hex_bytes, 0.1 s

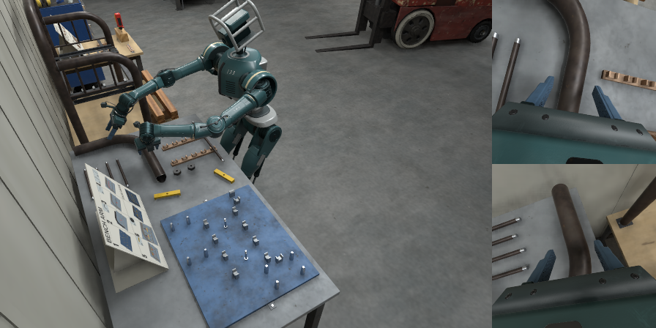R -729 1020 1396, -58 78 -24, -39 -1 92, 74. L -494 1025 1261, -25 86 44, 87 0 49, 74. Base. Camera 1100, -1 67 75, 100 1 0

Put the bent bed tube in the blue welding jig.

7BB81687780880B80653C7C680586D8097F780653C800800800
